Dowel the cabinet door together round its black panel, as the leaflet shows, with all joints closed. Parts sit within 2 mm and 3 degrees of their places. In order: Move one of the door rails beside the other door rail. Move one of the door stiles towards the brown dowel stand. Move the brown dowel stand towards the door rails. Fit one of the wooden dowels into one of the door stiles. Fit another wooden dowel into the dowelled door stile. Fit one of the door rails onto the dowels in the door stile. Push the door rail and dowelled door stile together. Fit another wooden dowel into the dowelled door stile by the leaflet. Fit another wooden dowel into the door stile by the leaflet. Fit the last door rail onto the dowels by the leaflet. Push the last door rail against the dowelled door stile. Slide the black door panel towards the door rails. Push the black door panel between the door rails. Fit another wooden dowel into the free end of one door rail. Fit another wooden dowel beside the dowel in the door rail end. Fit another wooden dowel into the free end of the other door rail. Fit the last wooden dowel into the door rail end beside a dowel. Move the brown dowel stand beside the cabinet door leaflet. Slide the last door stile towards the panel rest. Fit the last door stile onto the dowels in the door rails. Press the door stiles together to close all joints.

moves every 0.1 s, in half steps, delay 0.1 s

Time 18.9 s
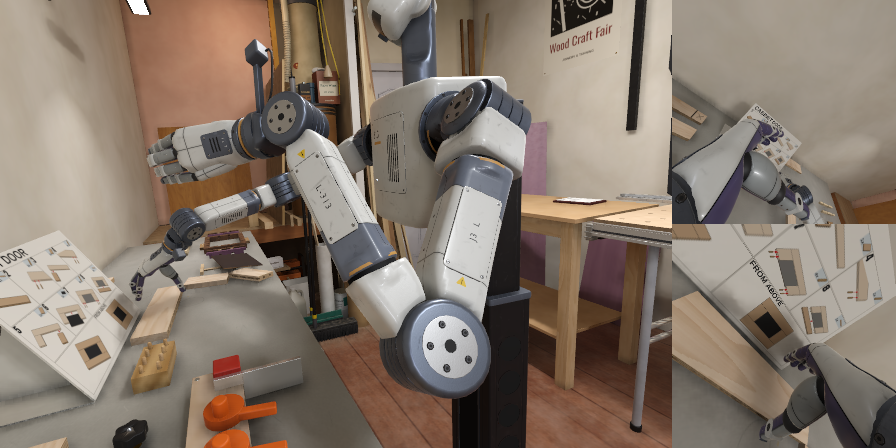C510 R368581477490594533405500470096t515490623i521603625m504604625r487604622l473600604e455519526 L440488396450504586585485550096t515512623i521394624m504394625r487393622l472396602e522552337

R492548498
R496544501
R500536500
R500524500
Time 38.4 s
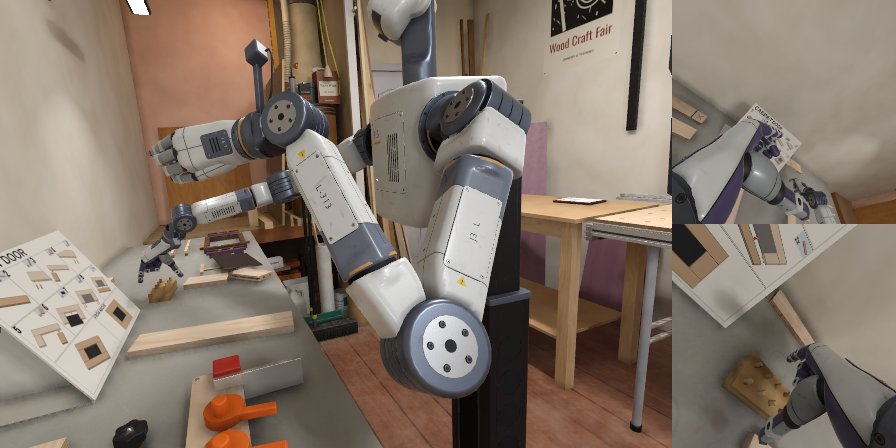C510 R351580512490594533404499472072t515488623i515606623m506544575r490540566l478539560e455517529 L440488396450504586585485550073t515512623i516395624m505452591r489457591l477450597e522552337

Ll501510465
Lm500501494l500499484
Lm500500496r500499495l500499494
Lm500500497
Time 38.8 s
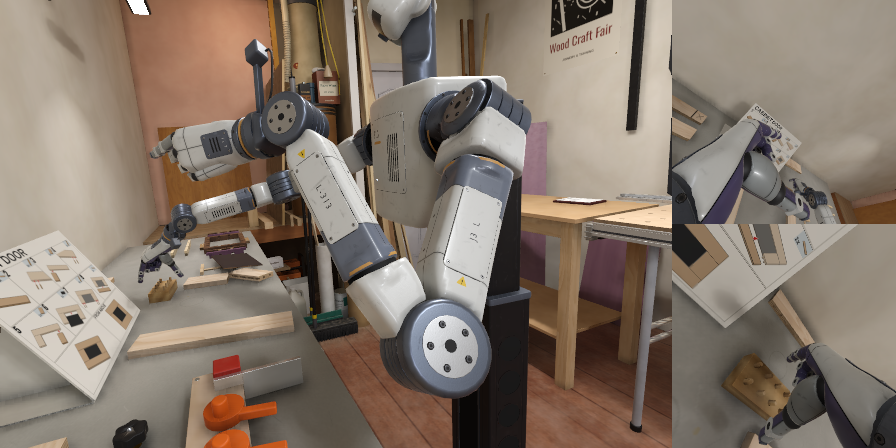C510 R351580512490594533404499472072t515488623i515606623m506544575r490540566l478539560e455517529 L440488396450504586585485550072t515512623i515395624m506456577r490461570l478461562e522552337

hold
hold
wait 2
R504500492513494505500t500510501i499484501 L506528508491504497500t500490502i500510502
R510500483527486511500t500512501i499482498 L511556519479506495500t500488501i500511501
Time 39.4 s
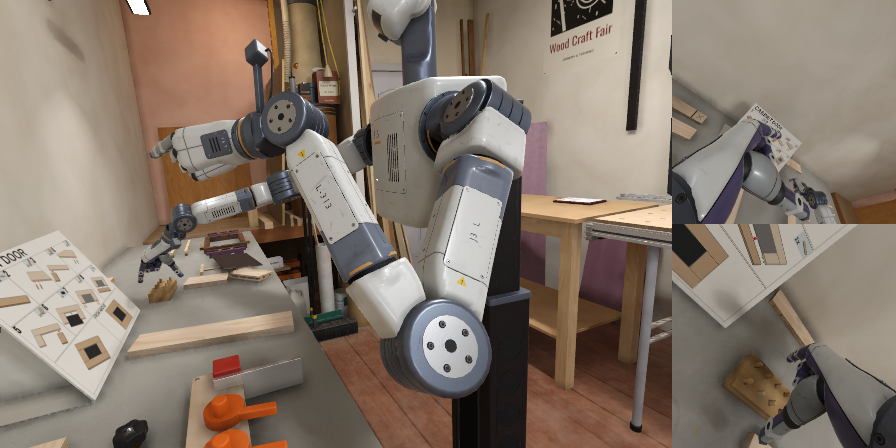C510 R351580512490594533404499472072t515488623i515605624m506544575r490540566l478539560e455517529 L440489396450504586585485550072t515512623i515395624m506456575r490460566l478461560e523552337

R514500478533482514500t500513501i500484495 L517584529471510493500t500487501i500513501
R515500480532484515500t500510496i501486483 L520596533466512492500t500489500i500511500
R514502481532484515500t500511490i501489486 L519604535462512490500t500489500i500513500
R514502481532484515500t501513483i501490490 L519602538462512490500t500488500i500512500
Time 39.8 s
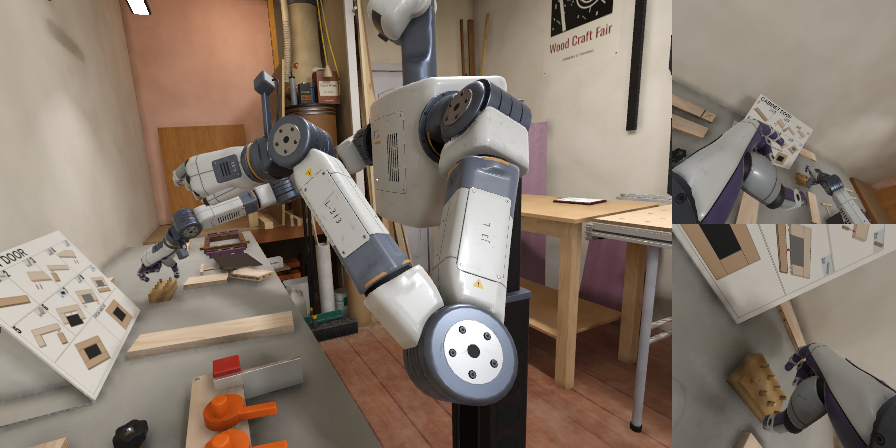C510 R353579508474581553409497460039t515507621i516578610m506544575r490540566l478539560e457518531 L445510403458529586588492546044t515494625i516414626m506456575r490460566l478461560e531554334

R514502481532484515500t501510486i502491498 L519604538463512489500t500489500i500512500
R514502481532484515500t501511492i502488500 L519604538463512489500t500490500i500511500e517502496
R514500481531486513500t501510497i501490500 L520604537462512490500t500491500i500505500e511504498
R512500482528486513500t501512499 L520602537463512491500t500501500e503506505
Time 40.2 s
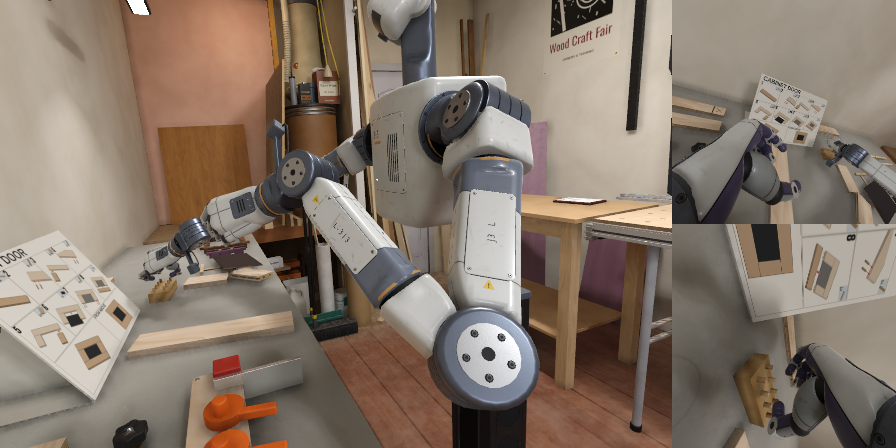C510 R355579505462566564413498450021t516519607i518567608m506544575r490540566l478539560e458520532 L448529410466550580591496541026t515482625i516427626m506456575r490460566l478461560e535554334

R507502488519490507500 L519604538463512489500t500494498i500510498m500500499r500500499l500500499e502512513
Rt500506500 L517604539463512489500t500496500i499503500e496512519
Rt500497499i501497499 L518604541462512490500t501489498i501509498m500500499r500500499e494514523
Rt500501498i501492497m500500497r500501498l501501498 L520604540463512491500t500499501i500497501m500500501r500500501e492516527
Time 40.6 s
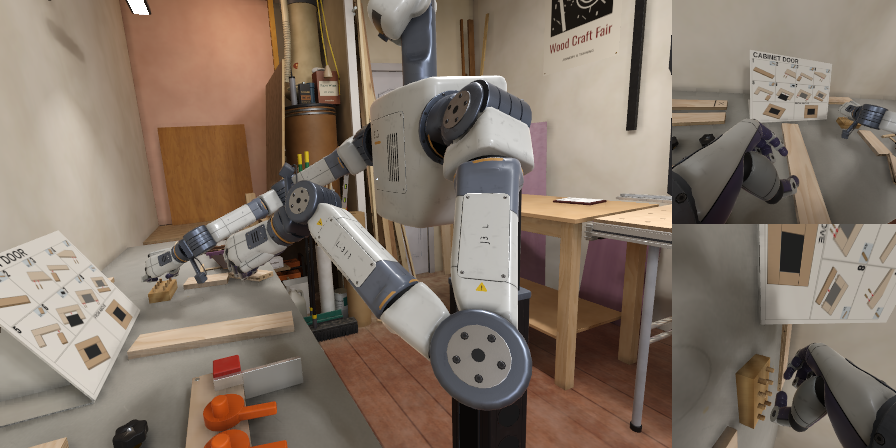C510 R356578503456557569416501445009t517530607i518563608m506544575r490540566l478539560e459521532 L453552417477572566594499533018t515477624i515432625m506456574r490460566l478461559e534557337

Rt500501500i500499500m500500499r500501500l500501500 L520604540464512490500m500500501r500500501e490518531
Rt501506498i501496498m500500498r500500499l500501499 L520604540464512490500e486518536
Rt500502501i499504502m500500502r500500501l500500501 L519600538464512490500
Ri499503501 L517596537467510491500
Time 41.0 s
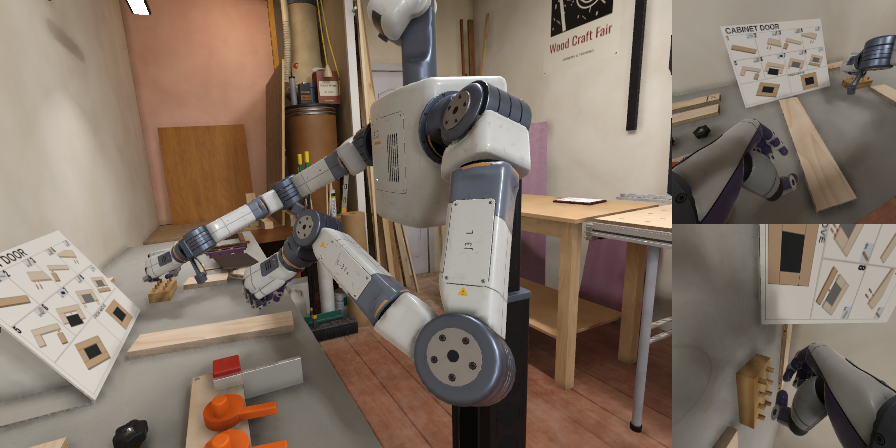C510 R356578504456557569416501446004t518532605i519559606m506544573r490540565l478540559e458521532 L458576425488589544597501524018t515477625i516430626m506456574r490460566l478461559e532561344

Rr500500501 L512582528476508492500
L506566520485504496500
L500542514
R502500499 L498524516
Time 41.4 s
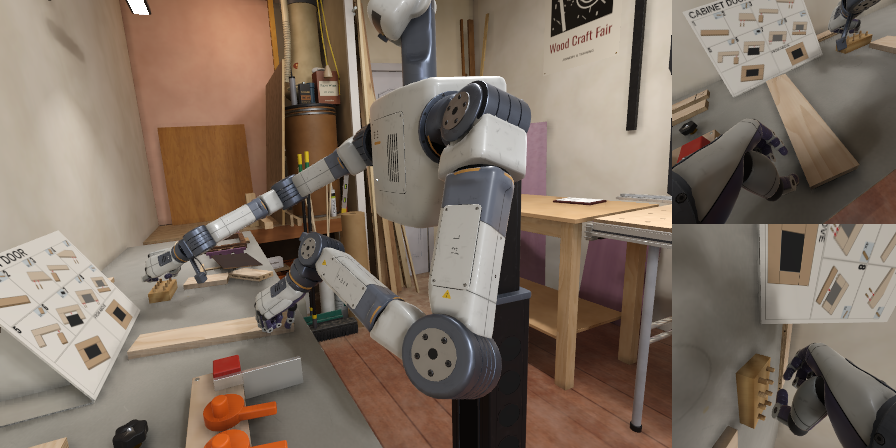C510 R356578504456557569416501446006t517532606i518562608m506544575r490540566l479539560e458521532 L459590430493594533598500520018t515477625i516430626m506456574r490460566l478461559e532564350

L498510508
hold
L500502500
hold
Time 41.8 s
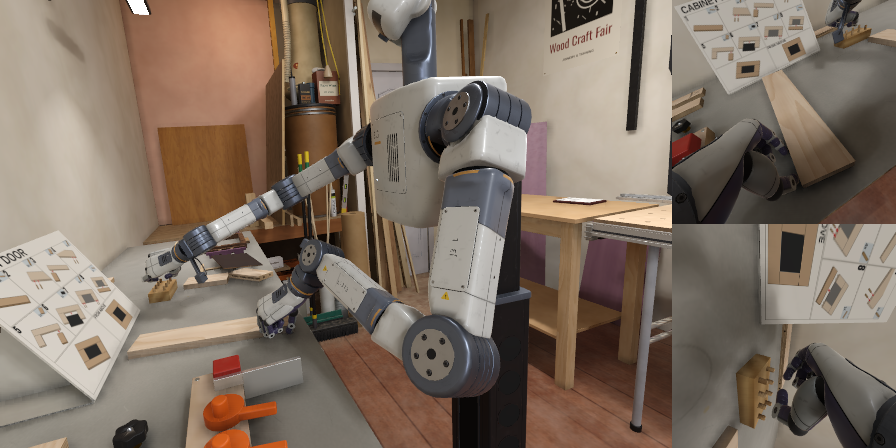C510 R356578504456557569416501446006t517532606i518562608m506544575r490540566l479539560e459521532 L459592431493594533598500520018t515477624i516430626m506456574r490460566l478461559e532564351

hold
hold
Lt499500500
Lt499501499
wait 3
Li499499500
hold
R498508501501500502500
R499520503 Lt500500501
R501530502498502501500e498508489
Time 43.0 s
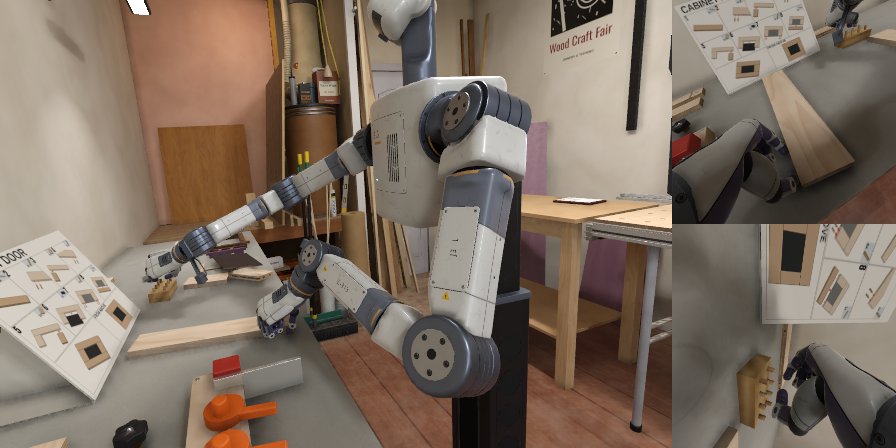C510 R356581504456557569416500446006t517532606i518562608m506544575r490540566l479539560e459522531 L459592431493594533598500520019t515477624i515430626m506456574r490460566l478461559e532564351

R500530500
R499526498500500500500
R500522500
R500514500
